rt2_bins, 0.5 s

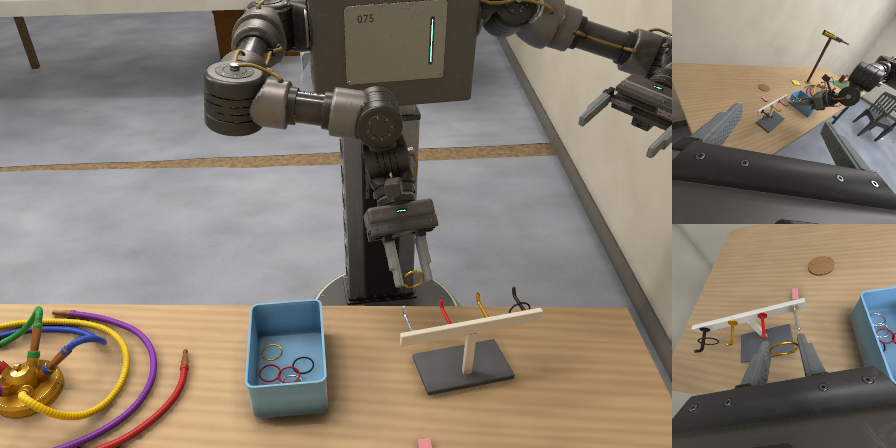R 642 -58 156, 74 9 -66, 11 -99 -1, 37. L 533 298 327, 54 -80 -24, -81 -58 12, 110. Camera 1360 -221 786, -81 5 -58, 9 99 -5

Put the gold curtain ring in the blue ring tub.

0 137 39 118 126 146 128 193 128 128 128 128 128 128 0
